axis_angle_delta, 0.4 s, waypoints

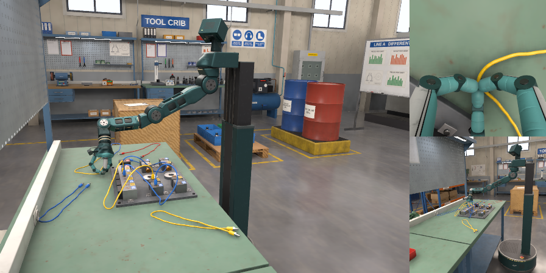R 673 120 850, 19 4 -98, 21 -98 0, 2, tips 0 -8 137, 9 5 137, -8 5 137. Base. Camera 682 1664 1414, -33 -91 -24, -94 33 2

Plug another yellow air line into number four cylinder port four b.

position: 0.1 0.0 -0.1; gripper: 1.7; thumb: 0.0 -0.8 -0.1; index: 0.6 0.3 -0.1; middle: -0.8 0.4 0.0
base: 0.0 0.0 0.0
